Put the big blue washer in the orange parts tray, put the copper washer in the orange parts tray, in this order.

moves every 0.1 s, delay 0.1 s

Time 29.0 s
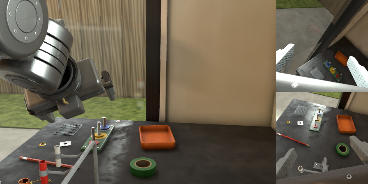C515 R474542377505556583594469515110e441520268 L404495479584543534547475415110e311415473

hold
R500502508499502501500
R500506521497505503500
R501510537495509505500
R502513547494513506500
R501515552493515507500
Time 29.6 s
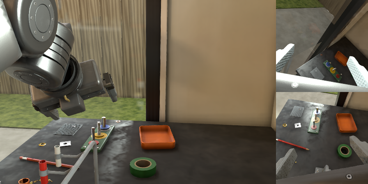C515 R475544386509559580596474509110e446524275 L404495479584543534547475415110e311415473

R500514551492516508488e529502564
R500513549491517508500e527489560
R501513546491517507478e524477557
R501514545491517508500e521470557
R501513544492517508487e517466558
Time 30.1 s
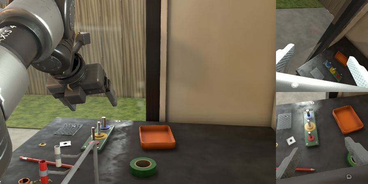C515 R475551410521571567598486485088e459524305 L404495479584543534547475415110e311414472

R501513544492517508500e512464562
R500513544492516508489e507463563
R499514545492516508500e502462565
R500516546491517508488e496469571
R500517546491516508500e489476573
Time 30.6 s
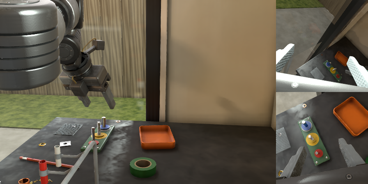C515 R475559432526583550591496459060e465507335 L404495479584543534547475415110e311415472

R499519547492516508497e482484573
R499520545493514506500
R498520540495512505500
R498518532496508504500
R498516525
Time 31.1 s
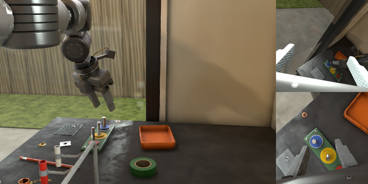C515 R475567454526591533579500439052e456500368 L404495480584543534547475415110e311414472

R499511516
hold
hold
hold
R500500500
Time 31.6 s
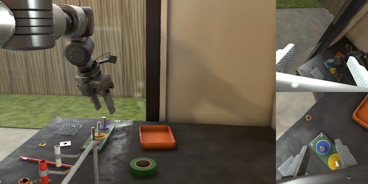C515 R475571459525591531578500438052e451502378 L404495479584543534547475415110e311415473

R500502501501500500497
R498508501
R497516500
R497522500500500500496
R499524500
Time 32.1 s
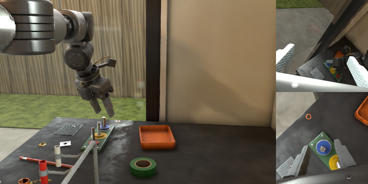C515 R475574459525591532578500438049e451504377 L404495479584543534547475415110e311415473

R500521500
R500518500
R500513500
R500509500
hold
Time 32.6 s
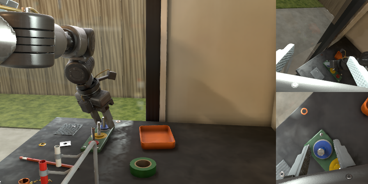C515 R475584459525591532578500438047e450510378 L404495479584543534547475415110e311415473

R499502500
R500500500500500500477
hold
hold
hold
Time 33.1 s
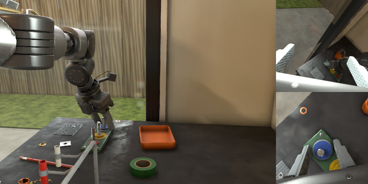C515 R475585460525591532578500438040e450511378 L404495479584543534547475415110e311415473

hold
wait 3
R499493500
R499486500
R500479500
R500477499
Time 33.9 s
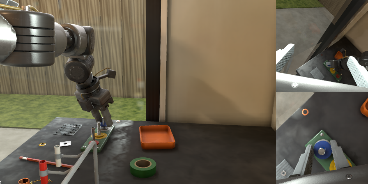C515 R474582460526591532578500438035e450509378 L404495480584543534547475415110e311415473

R500477500
R500481500
R500488500
hold
hold
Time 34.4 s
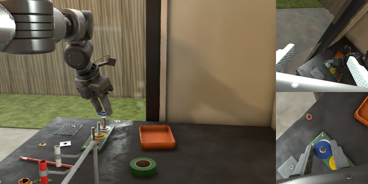C515 R474573460525591532578500438035e451504377 L404495479584543534547475415110e311415473

hold
R510500495
R522500489500501499500
R535499482501501499500
R542500479502502499500
R549499476502502499500
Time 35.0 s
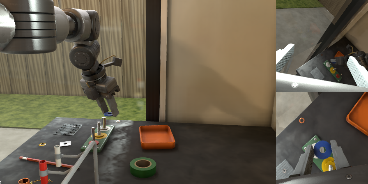C515 R481573456526591532578500437035e453503375 L404495480584543534547475415110e311415473

R551500475502502498500
R552500475502502498500
R549503475502502498500
R543511479502502498500
R535520483
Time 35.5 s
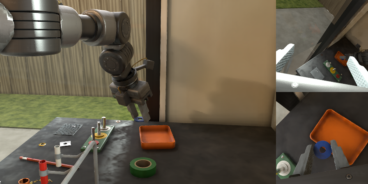C515 R506573444529589534576500435035e456504368 L404495479584543534547475415110e311415473

R522526489501501499500
R512526494
R504522498
R502515499500500499500
R500508500
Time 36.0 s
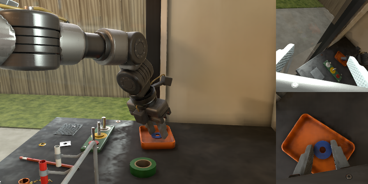C515 R516583439531588535575500434035e455511369 L404495480584543534547475415110e311415473

R500503500
hold
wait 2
R500499500500500500510
R500499500500500500509
hold
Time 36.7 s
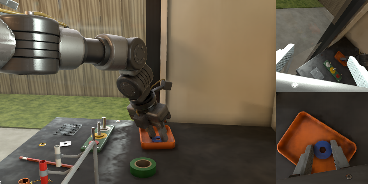C515 R516586439531588535575500434035e455512370 L404495479584543534547475415110e311415473

hold
hold
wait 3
R498490502
R496480505
R489474515501500499500
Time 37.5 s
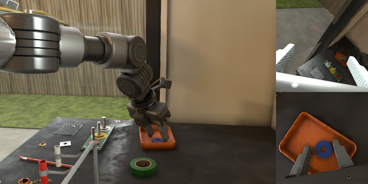C515 R516584439531588535575500433044e455511370 L404495480584543534547475415110e311415473

R480477526501499499496
R472484536502498499500
R469492542502498498492
R468498544503498498500
R467499544503498498496
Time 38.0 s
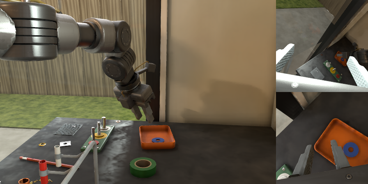C515 R505576454533587538576500435036e453507374 L404495480584543534547475415110e311415473

R467500543503498498500
R468500542503498497500
R470503540
R474506536502499498500
R479512528
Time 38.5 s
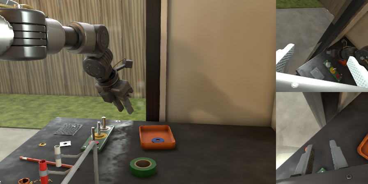C515 R491576473534584543578500437032e443508388 L404495479584543534547475415110e311415473

R485516519
R492517510
R496515505
R499509501
hold
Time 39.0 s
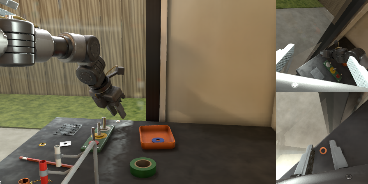C515 R484584482535583544578500438032e434513397 L404495480584543534547475415110e311415473

hold
R501500500
hold
hold
hold
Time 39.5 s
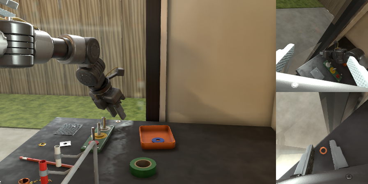C515 R484584482535583544578500438032e433514398 L404495479584543534547475415110e311415473

R500502500500500500495
R500505500500500500491
R500507501
R500506501
R499505501
R499504500
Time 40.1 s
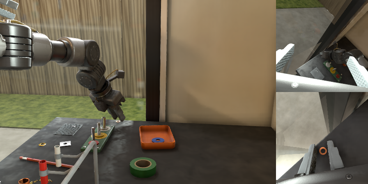C515 R484587482535583544578500438023e431515399 L404495480584543534547475415110e311415473

R500503499
hold
hold
R500502499500500500497
hold
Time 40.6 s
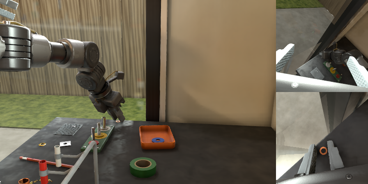C515 R484587482535583544578500438023e431516399 L404495479584543534547475415110e311415473

hold
R500502500500500500497
R500502500
R500502500499500500497
hold
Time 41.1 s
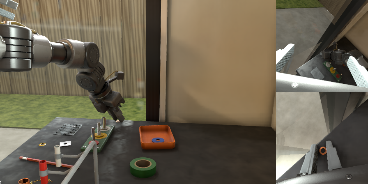C515 R484587482535582544578500438018e432516398 L404495479584543534547475415110e311415473

R500502500500500501497
hold
hold
hold
R501502499499500500497
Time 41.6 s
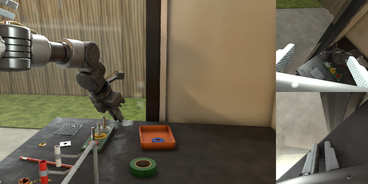C515 R484587482534583544578501438012e431516399 L404495479584543534547475415110e311415473

hold
R500502500500500500497
hold
R499502500500500500497
hold
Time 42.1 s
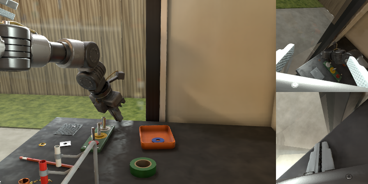C515 R484587482535583544578500438003e431516399 L404495479584543534547475415110e311415473

hold
hold
hold
R497492500498499502513
R492483498496498504531
R482479495492497506500
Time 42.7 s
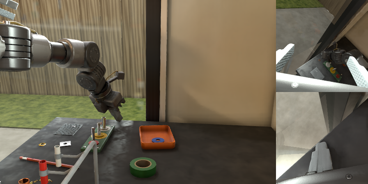C515 R484587482534583543578500438000e430515400 L404495479584543534547475415110e311415473

R473483492489496508500
R469493491489496508500e480487516 Le500500500
R473503491490497507500e490492508
R481510492493498505500e499495501
R490515494 L501502499
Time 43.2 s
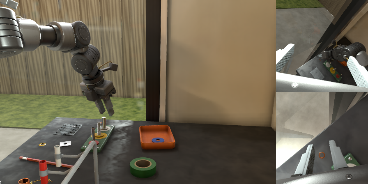C515 R473581480522592532582500443031e423508407 L404495480584542534547475415110e310415473

R497508498
R498503500
hold
hold
hold
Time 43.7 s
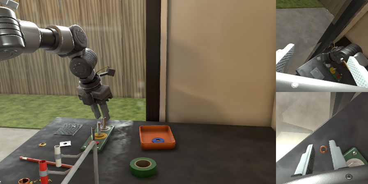C515 R470585478520593530582500443031e423509406 L404495480584543534547475415110e311415473

R500503500500500500497
R500505500e502501498
R499506500
R500506499
R500506500
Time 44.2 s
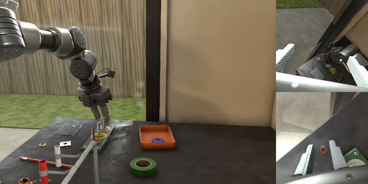C515 R470586478520593529582500443031e424509406 L404495480584543534547475415110e311415473

R500505500e502501499
R499503500500500500497e503499498
hold
R499502500500500500497
hold
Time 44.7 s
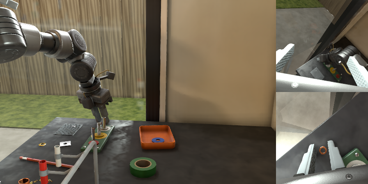C515 R470588478520593530582500443025e424510405 L404495479584543534547475415110e311415473

hold
hold
hold
R499502500500500500497
R500501500
hold
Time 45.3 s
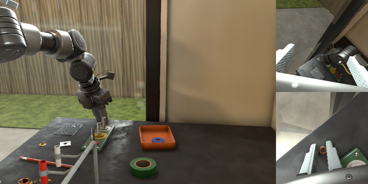C515 R470588478521593530582500443019e425510405 L404495479584543534547475415110e311415473

hold
hold
R500501500500500500497
hold
R500501500500500500497
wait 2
R501494499500500500496
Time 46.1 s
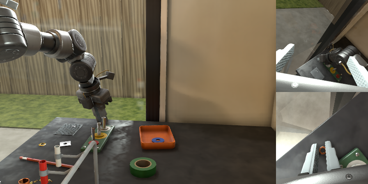C515 R470588478520593530582500443015e425510405 L404495479584543534547475415110e311415473

R501486499500500500509
R501479500500500500490
R499480500
R499486500
hold
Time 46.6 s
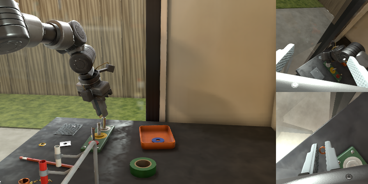C515 R470581478521593530582500443014e427505404 L404495479584543534547475415110e311415473

hold
hold
hold
hold
R510495494501501499500
R521491486501502499500
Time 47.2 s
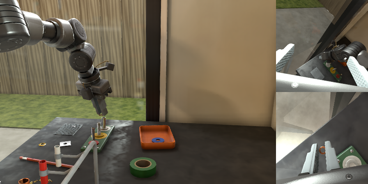C515 R470580478521593530582500443014e427504403 L404495480584543534547475415110e311415473

R535488478503503498500
R542490473503503498500
R549492469504504497500
R550495468505505497500
R552497468505505496500
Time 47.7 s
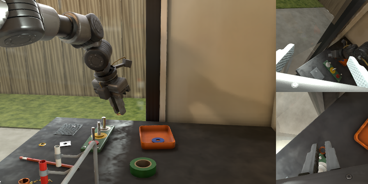C515 R489576466526591533579499439014e440500392 L404495479584543534547475415110e311415473

R551500468505505497500
R548505470504505497500
R541512473503504497500
R529519481
R519522488501501499500
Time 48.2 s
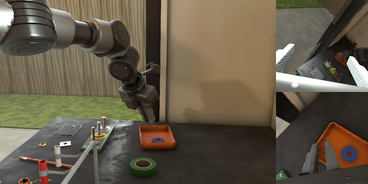C515 R511578452533587537574500433014e449503380 L404495479584543534547475415110e311415473

R509521495
R504516498
R500509500
hold
hold
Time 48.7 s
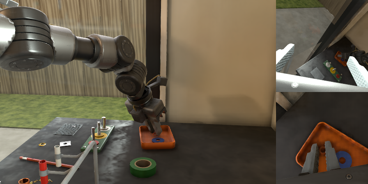C515 R515586450533587537574500433014e448511382 L404495480584543534547475415110e311415473

R500500500
hold
hold
hold
R500500500500500500511
hold
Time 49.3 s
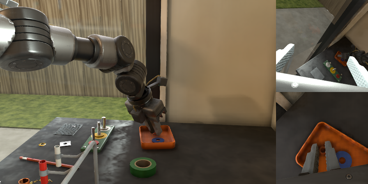C515 R515586450533587537574500433014e447511382 L404495480584543534547475415110e311415473

hold
hold
R500494500
R500484499
R499471498500500500511
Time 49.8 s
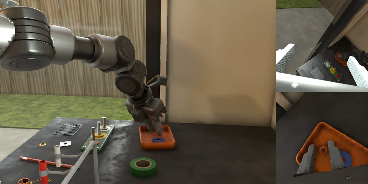C515 R515585450533587537574500433025e447511382 L404495480584543534547475415110e311415473

R496460495
R492456492500500500519
R489457488
R487464487500500500509
R488471487
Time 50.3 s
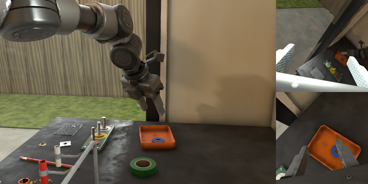C515 R513568447534587537574500432055e454496371 L404495480584543534547475415110e311415473

R491481491
R496491495
hold
hold
hold
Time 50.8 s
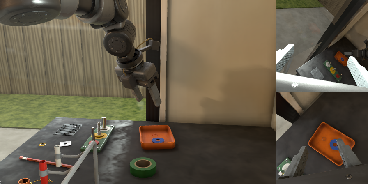C515 R509559443534587537574500432060e457489364 L404495479584543534547475415110e311415473

hold
hold
hold
hold
hold
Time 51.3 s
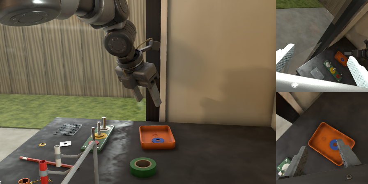C515 R509560443534587537574500432060e457489364 L404495480584543534547475415110e311415473

hold
hold
hold
hold
hold
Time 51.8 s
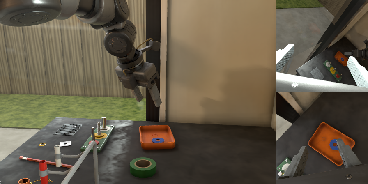C515 R509560443534587537574500432060e457489364 L404495480584543534547475415110e311415473

done
